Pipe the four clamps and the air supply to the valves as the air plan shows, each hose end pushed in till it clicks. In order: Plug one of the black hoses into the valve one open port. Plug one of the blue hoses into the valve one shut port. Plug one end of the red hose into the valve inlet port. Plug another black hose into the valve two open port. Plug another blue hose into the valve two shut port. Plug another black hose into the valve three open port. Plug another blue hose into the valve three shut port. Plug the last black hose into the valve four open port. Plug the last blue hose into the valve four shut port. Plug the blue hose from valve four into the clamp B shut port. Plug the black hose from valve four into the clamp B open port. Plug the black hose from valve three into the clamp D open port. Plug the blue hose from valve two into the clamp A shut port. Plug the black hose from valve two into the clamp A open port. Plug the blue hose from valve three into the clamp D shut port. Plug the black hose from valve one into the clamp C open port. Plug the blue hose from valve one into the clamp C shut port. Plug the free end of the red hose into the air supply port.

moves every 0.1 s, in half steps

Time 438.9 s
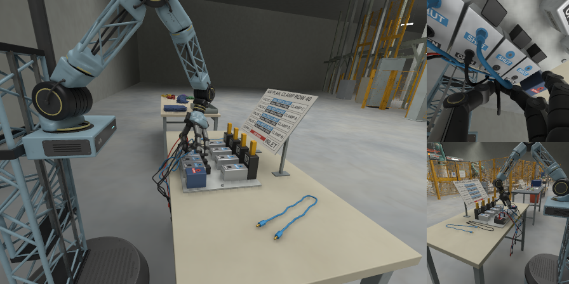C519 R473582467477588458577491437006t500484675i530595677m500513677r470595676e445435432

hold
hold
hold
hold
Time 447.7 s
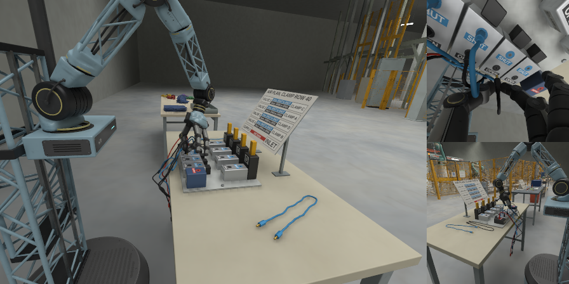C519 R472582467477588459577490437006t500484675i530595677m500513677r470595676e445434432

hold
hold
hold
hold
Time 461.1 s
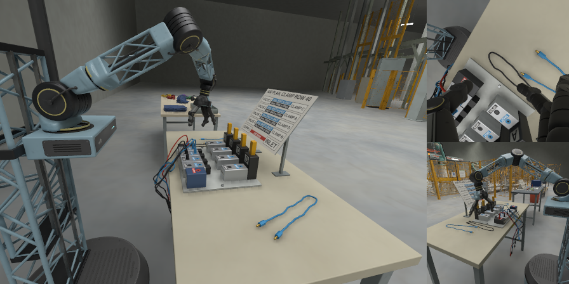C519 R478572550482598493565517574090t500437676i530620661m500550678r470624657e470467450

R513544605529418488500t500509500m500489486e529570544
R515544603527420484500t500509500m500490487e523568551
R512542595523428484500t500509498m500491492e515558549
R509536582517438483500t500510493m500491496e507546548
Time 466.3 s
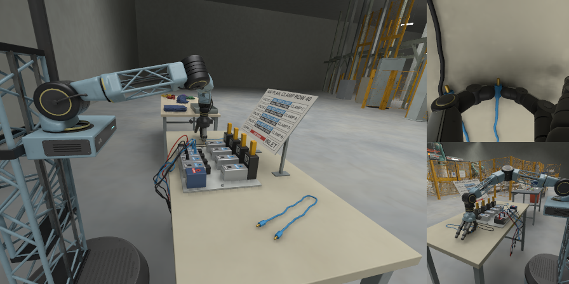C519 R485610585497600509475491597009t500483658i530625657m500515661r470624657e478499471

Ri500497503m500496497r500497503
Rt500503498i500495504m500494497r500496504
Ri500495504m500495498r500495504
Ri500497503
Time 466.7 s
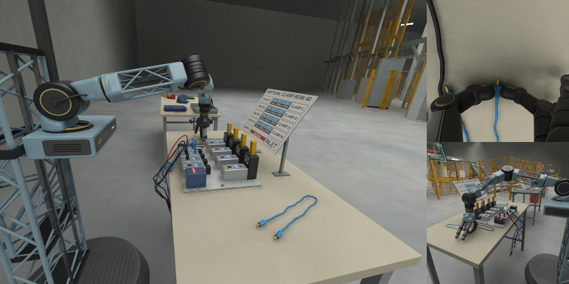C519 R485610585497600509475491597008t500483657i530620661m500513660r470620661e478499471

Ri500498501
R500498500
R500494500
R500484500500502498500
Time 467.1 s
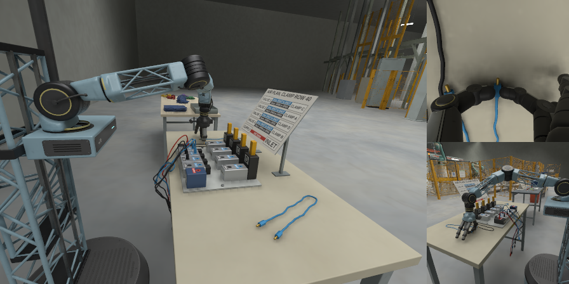C519 R485610585497600509475491597006t500483657i530617663m500513660r470618662e478499471

R504470500t500503499r500499501
R508450503500500494500i500499501m500495498
R516428505501500488500t500504498m500494497r500498502e486450495
R520408507503500482500t500505498i500498502m500493496r500498502e480434493
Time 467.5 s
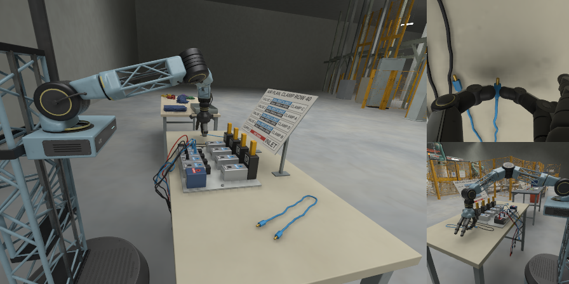C519 R486602585501600509476492597006t500484657i530617663m500513660r470618663e475491471

R528390506501502478500e472422496
R535380510500502476500t500506497i500498502m500491495r500498501e466420500
R539374514500502474500e464424500
R541372513500502474500t500507497i500497502m500489495r500499501e462428500
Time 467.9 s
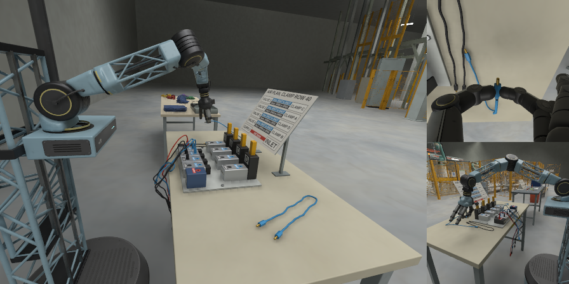C519 R494575587520598510476495597006t500484658i530615665m500513660r470615665e469475470

R541368513500502476500m500489494r500498501e460430505
R539370514501502478500t500508496m500488493r500497502e460438507
R541372513501502478500i500499501m500486492e460444507
R543374513501502480500t500509495i500498501r500498501e462452508
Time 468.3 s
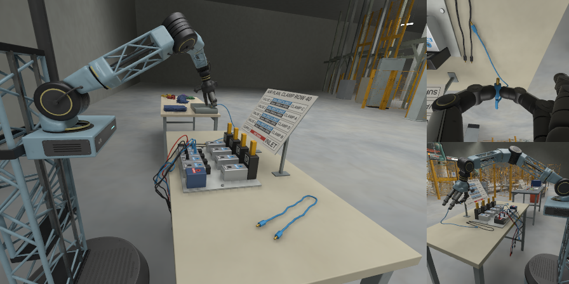C519 R503546590536593510477498597005t500484658i530613666m500513660r470612666e461462471

R547372515501502482500e467460512
R551376515501502482500i500498501m500484491r500498501e471470516
R559384516501500484500t500510494i500499501r500498501e475482522
R567390520501500486500i500498501m500483490e480494527
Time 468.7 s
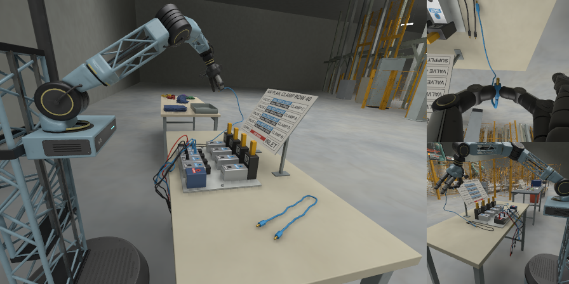C519 R513523593545588511477500597005t500484658i530610668m500512660r470610668e455455474

R578394523503500486500e486504537
R580404525505498488500t500511493i500498501m500482489r500499501e489512541
R570422522505498488500e490514539
R549444515503500490500t500512493i500498501m500480488r500498502
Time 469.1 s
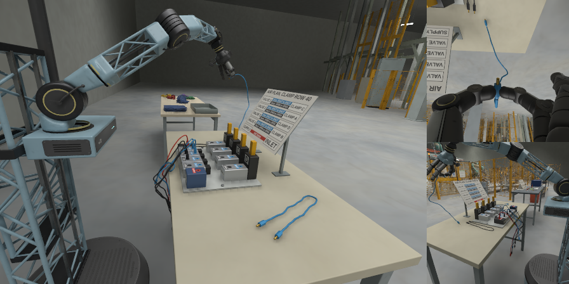C519 R531499598552584514476499597005t500484658i530608669m500512660r470609669e452458483

R516476507501500492500
R482506497t500513492i500498502m500479487r500497502
R445536487500500496500
R418558479498502500500t500514491i500498502m500478485r500498501e497466452
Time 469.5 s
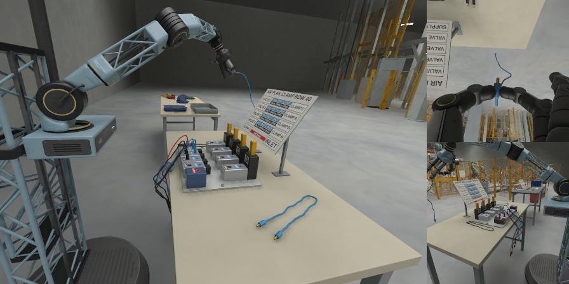C519 R528499598555582514477500597005t500484658i530606670m500512661r470606671e451455481

R400574478496502504500e497470454
R396580477497500508500t500515490i500498501m500477484r500498501e496472462
R394582475497500508500e494476468
R392582473497500510500t500516490i500499500m500475483r500497501e494482474
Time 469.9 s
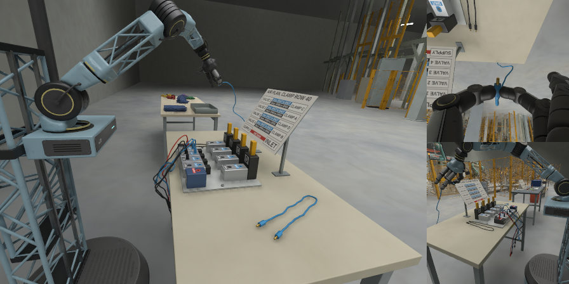C519 R506516593553584512477501597005t500485658i530604672m500512661r470604672e450448472

R394584475497500512500i500498501m500475482r500497501e497488482
R396586475497500512500e499492488
R398586474497500512500t500517489i500497501m500473481r500499501e502498494
R398588476497500514500e504504500
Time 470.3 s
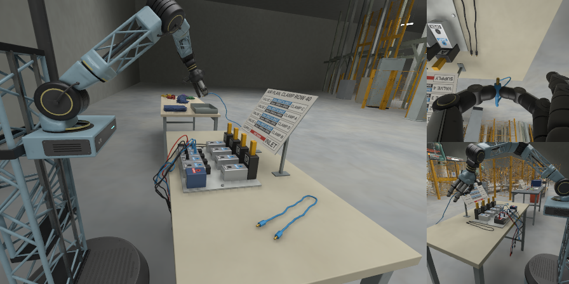C519 R486532588548587510477501597004t500485658i530602673m500512661r470601673e449446468

R402592478497500514500t500517488i500498501m500472480r500498501e506510506
R404594478499500514500e509514509
R406596476497500514500t500518487i500498501m500471478r500497501e511518513
R408596476497500514500e513524519
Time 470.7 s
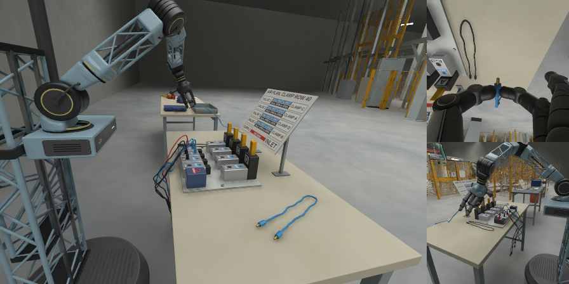C519 R463555583539592509477500597004t500485658i530599674m500512661r470599674e450448471

R408598478497500512500t500519487i500497501m500470477r500498501e514528525
R406596478497500512500e512530529
R406594478497500512500t500520486i500498501m500469476r500498501e512532531
R408590478499500512500e510534535
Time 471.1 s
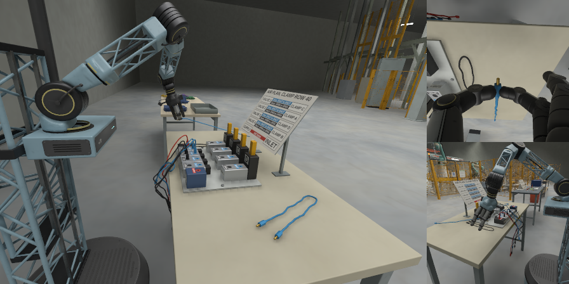C519 R443576578532595507477501597004t500485658i530596675m500512661r470597675e452454477

R406582478499500512500e506532538
R398572477499498510500e501528540
R404562478498498506500t500517489i500499501m500474481r500498501e495524542
R416560479498500506500t500517490m500474482e493526543
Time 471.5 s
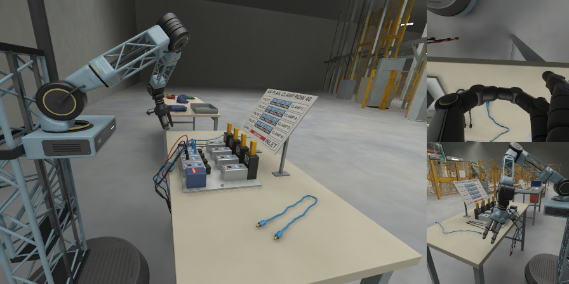C519 R423593573525597506477500597000t500489655i530596676m500506657r470596675e452461486

R429550483e490522539
R457526489e493512522
Rt500517489m500473481
hold
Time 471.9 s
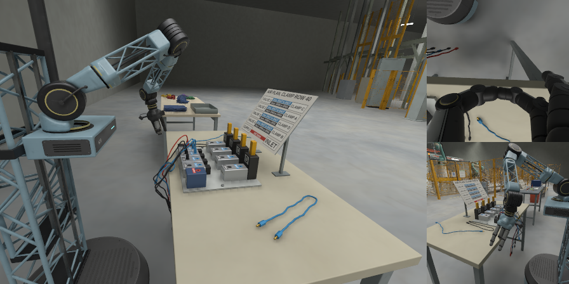C519 R413600571524597505477500597000t500490656i530595676m500506657r470595676e451464492

R500500500500500500500t500515490i500496501m500475482r500496502
R498500500t500512492i500492503m500480486r500491503
Rt500508494i500491503m500485490r500491503
Rt500504496i500491503m500491494r500491503
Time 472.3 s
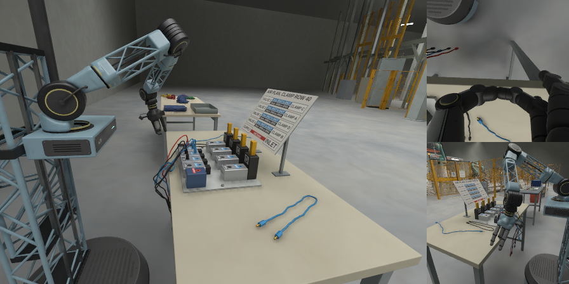C519 R413600571524597505477500597000t500489656i530588679m500506658r470587679e451464492

Rt500501499i500491503m500497498r500491503
Rt500497501m500503501r500494502
Ri500509497m500504501r500510497e484482505
Rt500498500i500519493r500520493e463462510
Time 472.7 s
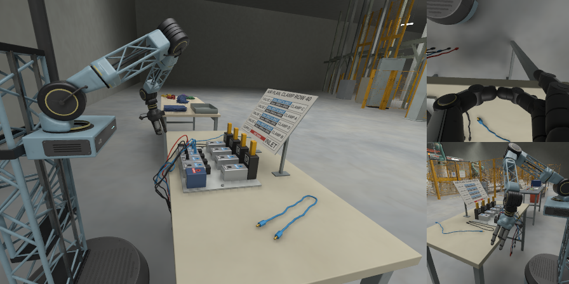C519 R413600571524597505477500597000t500486657i530582681m500509658r470582681e449462492

Rt500501499i500522490m500498499r500522491e451454513
Rt500510494i500517492m500485491r500516492e449454513
Rt500497501i500523485m500504502r500522485e449458513
Rt500499502i500522485m500503503r500522484e449460513
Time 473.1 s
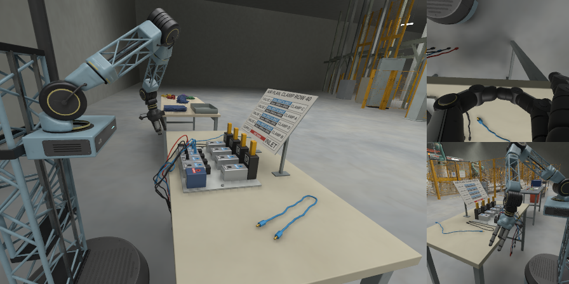C519 R413600571524597506477500597000t500488655i530609669m500507657r470608669e439453495

Rt500500502e449464513
Rm500499501e449466513
R500500498t500503500e449470513
Rt500502499i500499500m500495497r500500501e451472513
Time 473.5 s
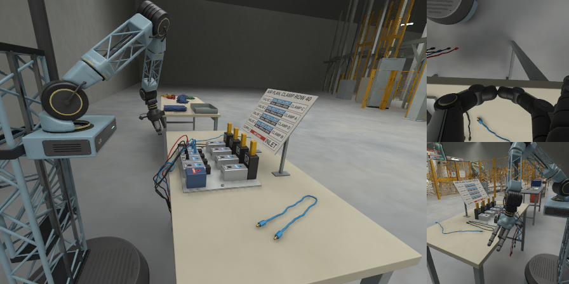C519 R413600571524597506477500597000t500487657i530624657m500509660r470624657e428445498

Rt500510494i500496503m500483489r500495505e451474513
Rt500514490i500493506m500477482r500493506e451478513
Rt500510493i500492506m500484488r500490508e453480513
Rt500505496i500492506m500490493r500492506e453482513
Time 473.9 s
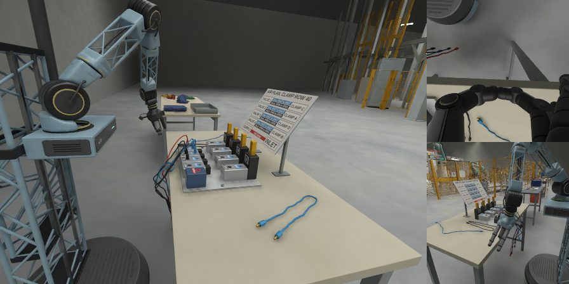C519 R413600571524597506477500597000t500489656i530618663m500506658r470617663e417440501

Rt500501499i500492506m500496497r500492506e453484511
Rt500497501i500492505m500502501r500492505e455486511
Rt500497501i500492505m500503501r500492505e457486511
Ri500492505r500496503e457488513
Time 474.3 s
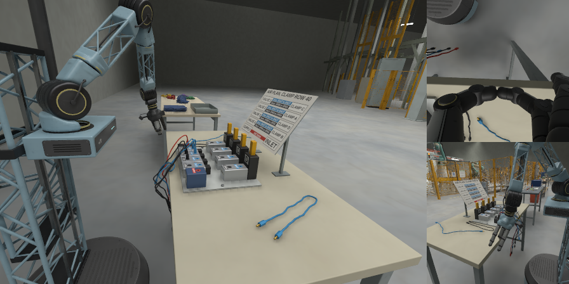C519 R413600571524597506477500597000t500487656i530609669m500508658r470608670e407437503

Rt500500499i500497502m500499499r500498501e459490513
Rt500509495i500502499m500486491r500502498e459492511
Rt500516490i500501499m500475482r500503498e461494511
Rt500516490i500495502m500476482r500496502
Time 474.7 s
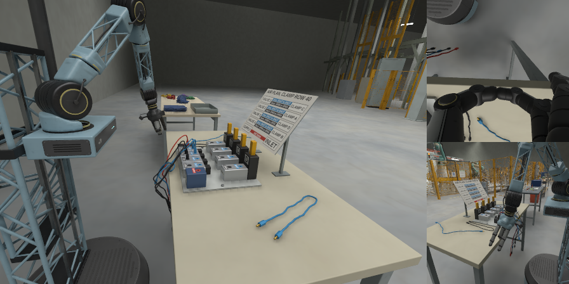C519 R413600571524597506477500597000t500488655i530605671m500506657r470606670e399435506

Rt500511493i500492505m500482487r500492505
Rt500507495i500491504m500487491r500492505
Rt500503497i500491504m500493495r500491504
R500500500t500499499i500491504m500498498r500491504
